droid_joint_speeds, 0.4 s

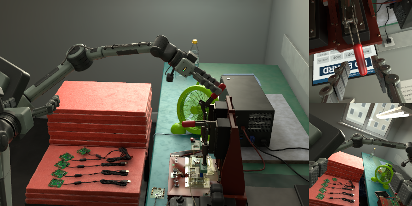R joints 68 40 0 127 -59 72 2, 321 -74 707, 6 100 -7, 99 -5 13, 116. L joints -54 147 68 59 93 -54 28, 837 275 609, 81 0 -58, 0 100 0, 46. Torso joints 294. Camera 709 -1026 1186, -6 89 -45, 100 7 0

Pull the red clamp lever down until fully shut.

[-0.01, 0.00, 0.00, 0.00, 0.00, 0.00, -0.01, 0.00, -0.18, -0.01, 0.32, -0.07, -0.22, -0.11, -0.05, 0.61, 0.003]
